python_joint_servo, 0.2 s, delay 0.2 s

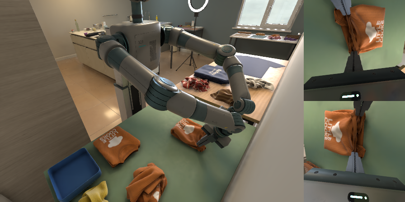R joints 81 11 -114 60 115 -80 -46, 600 -85 48, -44 0 -90, 90 0 -44, 2. L joints 80 10 -114 60 115 -80 -45, 595 65 47, -44 0 -90, -90 0 44, 2. Torso joints 764. Base. Camera 774 -616 699, -59 57 -57, 72 70 -4
right.servo_j([1.406, 0.195, -1.997, 1.050, 2.000, -1.405, -0.810])
right.gripper.move(0.002)
left.servo_j([1.402, 0.166, -1.992, 1.046, 2.005, -1.400, -0.788])
left.gripper.move(0.002)
torso.move(0.764)
base.move(0.000, 0.000, 0.000)

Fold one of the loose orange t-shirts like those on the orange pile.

right.servo_j([1.407, 0.192, -1.997, 1.038, 1.983, -1.391, -0.814])
right.gripper.move(0.000)
left.servo_j([1.406, 0.163, -1.997, 1.045, 1.983, -1.381, -0.780])
left.gripper.move(0.000)
